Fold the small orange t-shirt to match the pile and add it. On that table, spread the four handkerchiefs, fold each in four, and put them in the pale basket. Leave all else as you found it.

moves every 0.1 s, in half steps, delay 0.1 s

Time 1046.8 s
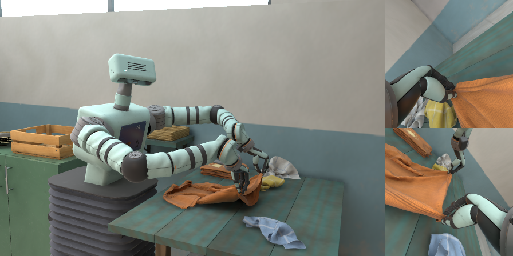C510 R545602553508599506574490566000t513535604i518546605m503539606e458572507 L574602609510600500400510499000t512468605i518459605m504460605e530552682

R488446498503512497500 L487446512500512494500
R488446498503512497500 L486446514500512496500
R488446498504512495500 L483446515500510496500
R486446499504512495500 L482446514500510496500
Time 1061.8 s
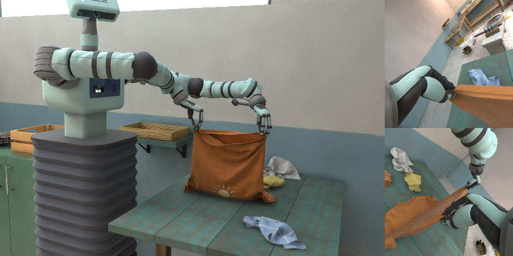C510 R505558604508600498597492476000t513536604i519546605m503538605e459499541 L568558577506599484465517592000t510467604i518461605m503459605e504521654

R505496515 L502496516 B500492500
R502496511 L502496511 B500493500
R501496509 L501496509 B500495500
R499496504 L499496504 B500497500
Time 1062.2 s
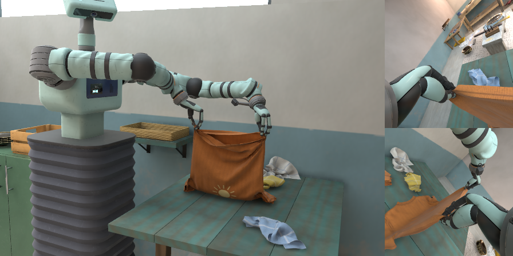C510 R505558604508600498597492476000t513536604i519546605m503538605e457500541 L567558577506599484465517592000t510467604i518461605m503459605e502521652

hold
R497498501 L497496501
hold
hold
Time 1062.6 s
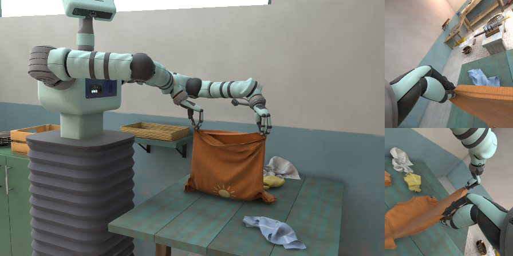C510 R505558605508600498597492476000t513536604i519546605m503538605e457500541 L568558577506599484465517592000t510467604i518461605m503459605e502521652

hold
hold
hold
R496496499
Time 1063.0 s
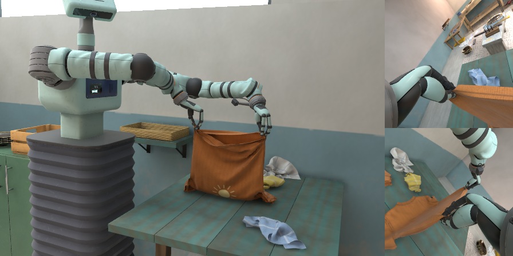C510 R505558605508600498597492476000t513536604i519546605m503538605e457500541 L568558577506599484465517592000t510467604i518461605m503459605e502521652

hold
Re503506499 L496494500e503506499
Re503510499 Le506510502
R496494499e503512497 Le506514500
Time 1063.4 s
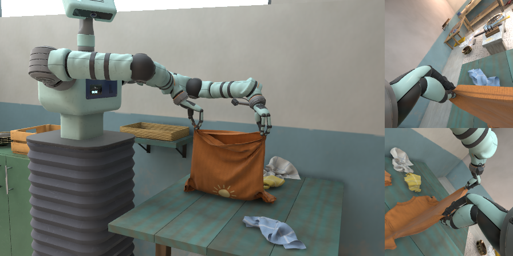C510 R505558605508600498597492476000t513536604i519546605m503538605e458501540 L567558577506599485465517592000t510467604i518461605m503459605e503522653

Re503512497 L498492499e506514500
Re503512497 Le508516501
Re505516498 Le509520504
Re505516498 Le511520504
